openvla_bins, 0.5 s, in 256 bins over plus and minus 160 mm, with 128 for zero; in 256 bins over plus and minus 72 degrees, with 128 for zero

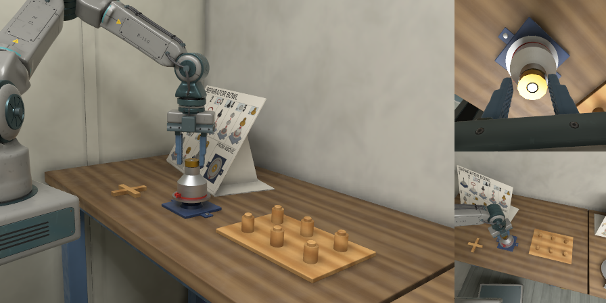R -90 20 1150, -3 97 23, 100 5 -9, 44. Base. Camera 1201, 3 -98 -22

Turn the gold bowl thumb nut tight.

128 128 128 131 29 105 103 128 128 128
